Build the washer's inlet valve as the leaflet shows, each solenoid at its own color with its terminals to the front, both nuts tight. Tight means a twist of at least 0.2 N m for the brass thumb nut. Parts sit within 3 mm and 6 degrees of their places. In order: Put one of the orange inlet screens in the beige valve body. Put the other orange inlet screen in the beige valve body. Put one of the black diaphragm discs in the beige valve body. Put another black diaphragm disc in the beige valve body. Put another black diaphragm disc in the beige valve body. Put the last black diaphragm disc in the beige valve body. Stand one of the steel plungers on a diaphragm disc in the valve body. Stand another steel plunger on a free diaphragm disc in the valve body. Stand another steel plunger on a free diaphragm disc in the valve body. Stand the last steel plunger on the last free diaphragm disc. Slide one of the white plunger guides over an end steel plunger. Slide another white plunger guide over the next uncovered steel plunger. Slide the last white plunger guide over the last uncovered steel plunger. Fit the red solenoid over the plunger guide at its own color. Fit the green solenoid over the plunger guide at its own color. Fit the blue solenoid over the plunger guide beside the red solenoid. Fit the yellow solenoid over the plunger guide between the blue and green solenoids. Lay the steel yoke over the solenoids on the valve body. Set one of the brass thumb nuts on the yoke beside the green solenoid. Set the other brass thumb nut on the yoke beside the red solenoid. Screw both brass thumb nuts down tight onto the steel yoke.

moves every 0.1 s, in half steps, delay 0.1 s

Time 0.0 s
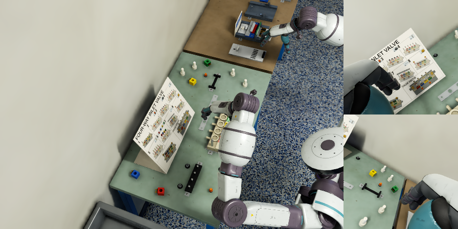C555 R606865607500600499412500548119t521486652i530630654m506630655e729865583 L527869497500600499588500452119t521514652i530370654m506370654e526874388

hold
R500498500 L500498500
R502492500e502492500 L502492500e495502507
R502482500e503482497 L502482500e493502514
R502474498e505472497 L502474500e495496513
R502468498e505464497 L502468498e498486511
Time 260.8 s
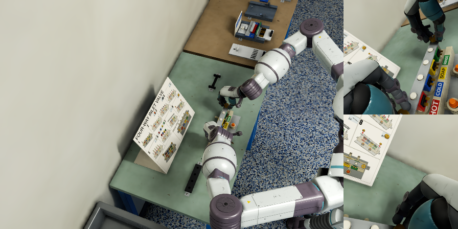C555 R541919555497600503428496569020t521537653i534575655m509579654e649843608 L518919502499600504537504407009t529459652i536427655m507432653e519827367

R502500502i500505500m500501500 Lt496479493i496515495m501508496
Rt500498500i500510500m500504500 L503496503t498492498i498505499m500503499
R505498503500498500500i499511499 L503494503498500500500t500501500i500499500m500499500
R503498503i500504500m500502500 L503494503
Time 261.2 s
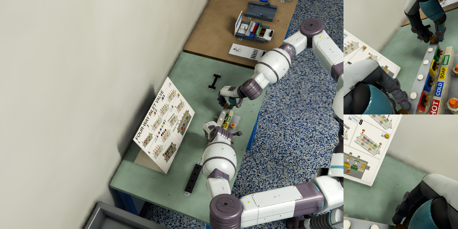C555 R541919555497600503428496569025t521535653i534581655m509581654e650843608 L518918502499600504537504407011t530460652i537427656m507431653e519827367

Li499500499
Ri500498500 Lt499500500i499500500m500499500
R500500500500498500500 L504496501500498500500t499502500i500498500m500497500
R500500500500486500500i500499500 L504498501500482500500t496506500i500492499m500490500
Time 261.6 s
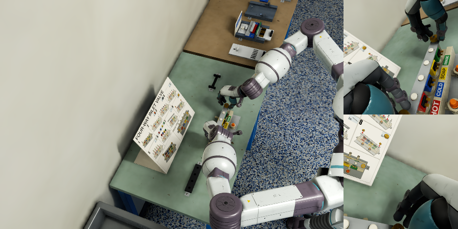C555 R541919556497600503427496569027t521535653i534582654m509582654e650843609 L518918502498600503538503407015t530463653i536425656m507429653e519826367

R502500502500468500500 L502500502500462498500t493507500i498492499m501488500e496520509
R502500502500448498500 L502502502500436498500t494504500i498495499m502490501
R501500504500430498500e566484511 L500500502500416500500t496500501i498499500m502497501e487530550
R501502504498422500500 L500502502500406502500t498497501i499501500
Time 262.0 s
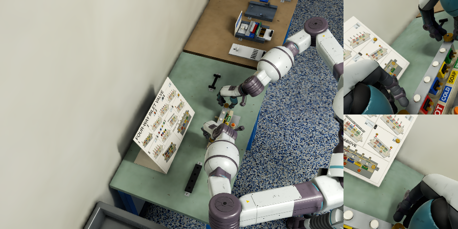C555 R541919555498600502411497546027t521534653i534582654m509582654e659842610 L518918502499600503566503425031t524469653i534417655m508417654e517832372

R501500504498420500500 L498500502498406502500e486520591
R500500502498424500500 L500500502498410502500t499498500
R498498502498430500500e521474501 L498498502498416502500t499498500i500501500e492514598
R498502502498440500500t500504500m500497500 L502506502498428500500t499495500i500504500m500503500
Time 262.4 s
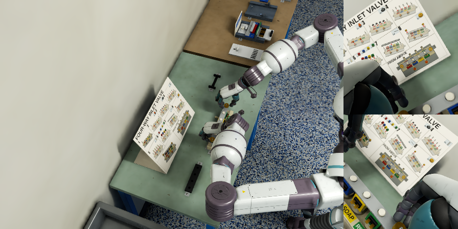C555 R541919556497600501400497493027t521534653i534582655m509582654e667838611 L518917502497600502598503480028t522466654i534418655m509418654e515837389

R497500503498450500500t500505500m500495500e498480500 L500504502496440501500t500494500i500505500m500505500
R498502500498468500500t500505500 L500504500496460501500t500499500i500506500
Rt500501500m500495500 Lt500500499i500506500m500505500
R500500500498500498500t500499500m500495500 L498500498498498500500i500506500m500505500
